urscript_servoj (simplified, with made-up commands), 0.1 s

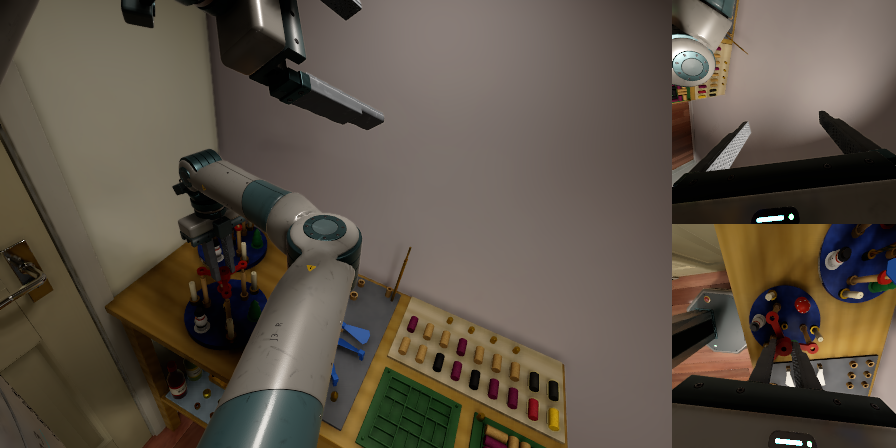R joints 88 -20 -96 68 -90 91 1, 511 238 966, -1 -12 -99, 100 -6 0, 29. L joints 135 18 -76 117 77 -94 46, 518 -38 1504, 87 -20 -44, 46 65 61, 128. Torso joints 764. Base. Camera 163 -259 1610, 66 40 -63, 60 -79 12
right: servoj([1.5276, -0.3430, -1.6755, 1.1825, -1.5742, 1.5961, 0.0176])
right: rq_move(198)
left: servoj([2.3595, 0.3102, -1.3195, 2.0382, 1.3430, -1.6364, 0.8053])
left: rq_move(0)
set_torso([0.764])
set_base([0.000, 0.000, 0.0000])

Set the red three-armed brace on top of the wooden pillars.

right: servoj([1.5253, -0.3439, -1.6791, 1.1845, -1.5783, 1.5932, 0.0254])
right: rq_move(255)
set_base([0.000, 0.000, 0.0003])
